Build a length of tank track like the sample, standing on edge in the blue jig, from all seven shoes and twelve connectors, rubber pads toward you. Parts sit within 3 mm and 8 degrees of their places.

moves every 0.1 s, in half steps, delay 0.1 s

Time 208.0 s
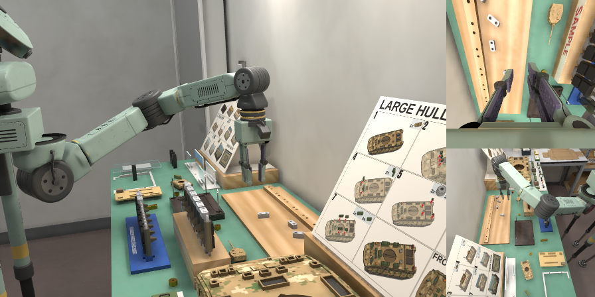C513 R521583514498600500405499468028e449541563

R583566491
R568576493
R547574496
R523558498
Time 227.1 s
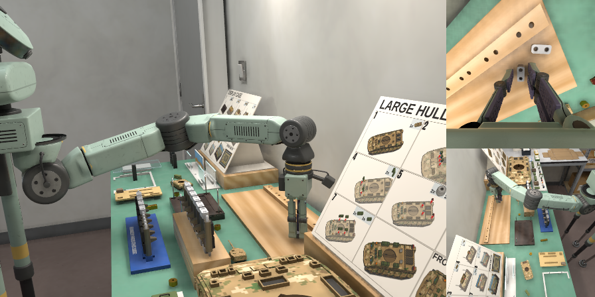C513 R544612495500600500466500406028e466554541

R500500500500500500472
hold
hold
hold
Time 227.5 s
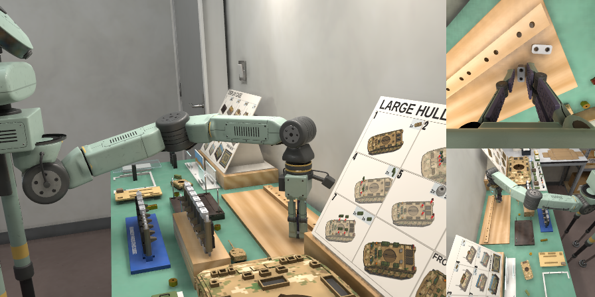C513 R544612495500600500466500406019e466554541

hold
hold
hold
hold
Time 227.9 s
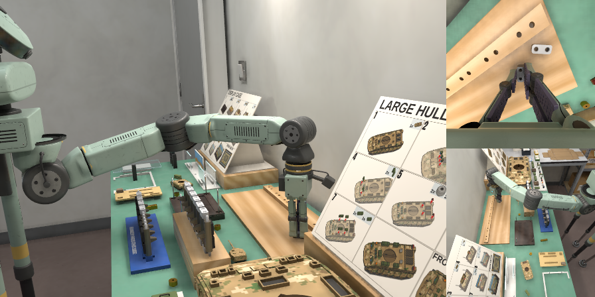C513 R544612495500600500466500406014e466554541

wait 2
R498482499
R496462501
R481440501500502500500
R463426501500506500500
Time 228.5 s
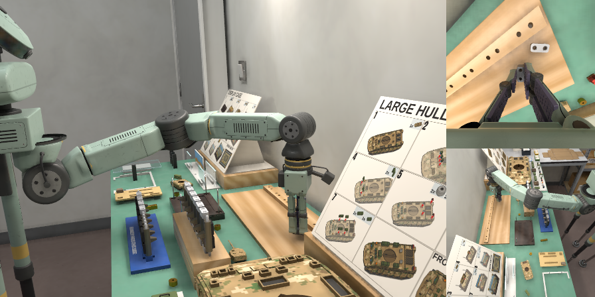C513 R543607495500600500466500406014e465551541

R440422499500516500500
R426426497500524500500
R418430499499530502500
R418436499499532502500
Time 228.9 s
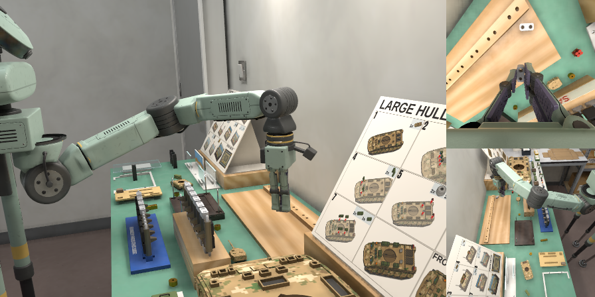C513 R529590495501600500453501412014e457540551

R414442498499534502500
R407444498499534504500
R407452498499534504500
R403460499501534502500
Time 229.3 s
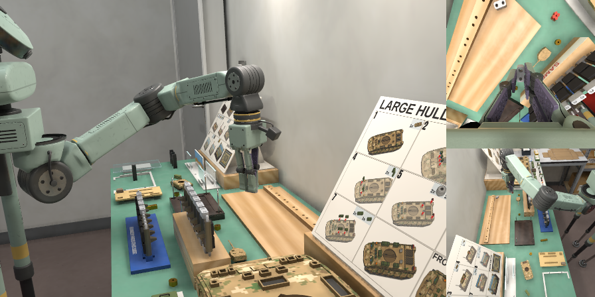C513 R513579495501600500435501424014e449535558

R399468498501534502500
R399478498499534504500
R395490499499534504500
R393498499499534502500
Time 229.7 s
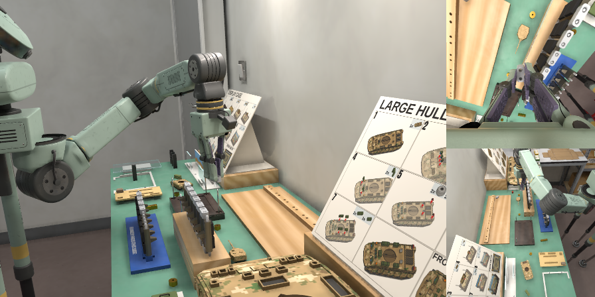C513 R488571494501600500416501446014e438532568

R395502499499534502500
R393506499501534504500
R395514497501528504500
R402524497499520502500
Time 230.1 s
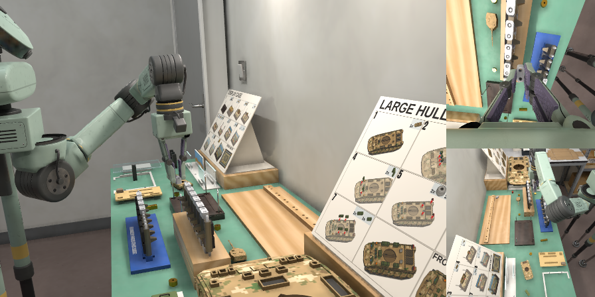C513 R465572494501600501405501468014e431534575

R418544499499512502500
R440562501
R467560500
R488544499
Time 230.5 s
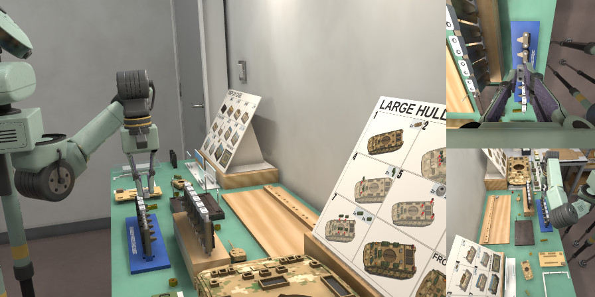C513 R449583494501600501403501475014e428538580

R496524499
hold
hold
hold
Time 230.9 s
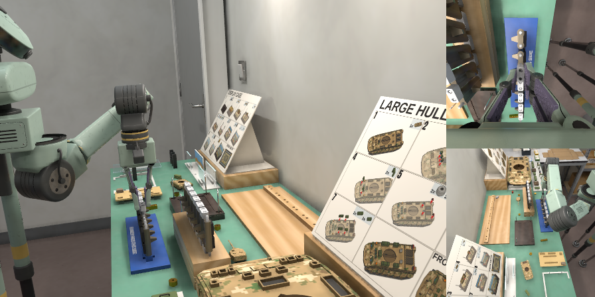C513 R448587493500600500403500475014e429539580

hold
R500508500
R500516500
R500520500
R500520500
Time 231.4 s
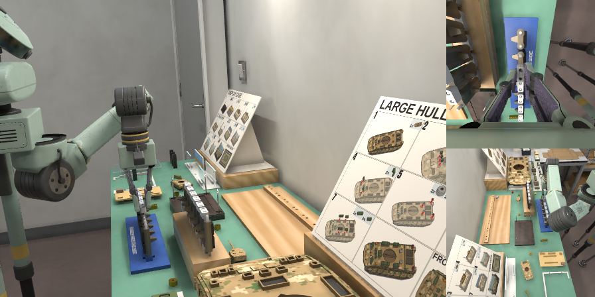C513 R448589493500600500403500475014e429540580

R500518500
R500516500
R500510500
hold
